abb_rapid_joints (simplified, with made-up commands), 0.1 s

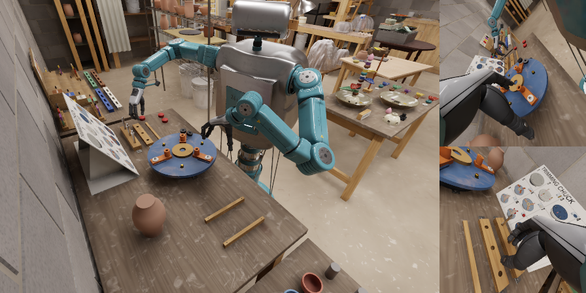R joints 113 102 -118 112 93 -43 -17, 400 -460 112, -1 0 -100, 92 39 0, 35, tips 15 22 124, 24 72 125, 6 71 126. L joints 59 35 -42 127 77 -85 -12, 388 70 203, 9 -3 -100, -9 99 -4, 96, tips 15 12 123, 24 -105 125, 6 -106 125. Torso joints 290. Base. Camera 910 509 706, -61 -50 -61, -65 76 3
T_ROB_R: MoveAbsJ [113.0,101.8,-118.0,111.7,92.5,-43.1,-17.0], v10, fine, tool0;
T_ROB_R: g_MoveTo 34.7;
T_ROB_R: Set_thumb [15.0,21.9,124.1];
T_ROB_R: Set_index [23.7,71.8,125.2];
T_ROB_R: Set_middle [6.2,71.5,125.8];
T_ROB_L: MoveAbsJ [58.6,35.0,-42.5,127.2,77.4,-85.4,-11.7], v10, fine, tool0;
T_ROB_L: g_MoveTo 96.0;
T_ROB_L: Set_thumb [15.1,11.9,123.1];
T_ROB_L: Set_index [24.0,-105.1,124.5];
T_ROB_L: Set_middle [6.3,-106.1,125.2];
Set_torso [289.7];
Set_base [0.0,0.0,0.0];

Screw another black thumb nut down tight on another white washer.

T_ROB_R: MoveAbsJ [113.0,101.9,-118.0,111.7,92.6,-43.1,-17.1], v10, fine, tool0;
T_ROB_R: Set_thumb [15.1,21.3,124.0];
T_ROB_R: Set_index [23.7,71.9,125.2];
T_ROB_R: Set_middle [6.2,71.4,125.8];
T_ROB_L: MoveAbsJ [63.6,29.3,-46.3,128.9,78.5,-88.4,-16.2], v300, fine, tool0;
T_ROB_L: Set_thumb [15.6,11.5,123.5];
T_ROB_L: Set_index [23.5,-105.8,124.1];
T_ROB_L: Set_middle [6.4,-106.3,125.2];
